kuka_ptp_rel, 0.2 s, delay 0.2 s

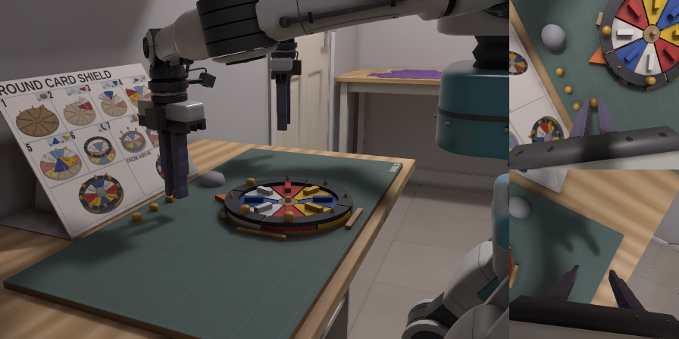R joints 94 43 -107 79 -84 78 19, 540 -291 104, -1 0 -100, 27 -96 0, 71. L joints 79 23 -88 64 -98 83 -63, 572 159 61, -1 -1 -100, -97 25 0, 16. Torso joints 309. Base. Camera 66 874 359, 42 -86 -29, -90 -43 -2

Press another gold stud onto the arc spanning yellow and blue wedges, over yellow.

R: PTP_REL {A1 -0.01, A2 -0.07, A3 0.00, A4 -0.08, A5 0.01, A6 0.02, A7 -0.01}
L: PTP_REL {A1 0.36, A2 0.27, A3 -0.01, A4 8.93, A5 -0.30, A6 1.42, A7 8.59}
L: GRIP(0.1)
